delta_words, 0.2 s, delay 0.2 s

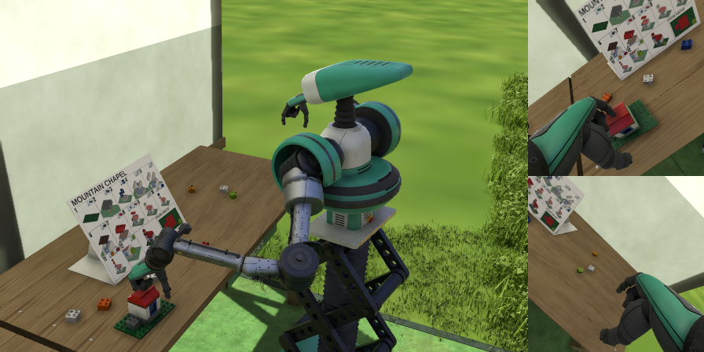R 145 706 1987, -1 100 0, -97 0 25, 49, tips 15 3 124, 15 91 125, 7 44 74, -10 40 66, -22 39 59. L -277 904 1144, 16 99 6, 87 -11 -48, 49, tips 15 -4 124, 15 -91 125, 6 -44 74, -10 -40 66, -22 -39 59. Base. Camera 1798, 1 43 90, 100 -3 0

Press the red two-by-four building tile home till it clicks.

R left 3 up 1 near 1 tipaway 0 open 1t500500500i500500500m500500500r500500500l500500500 L left 1 up 13 away 2 tipnear 1 tipright 3 close 1t500500500i500500500m500500500r500500500l500500500 B500500500
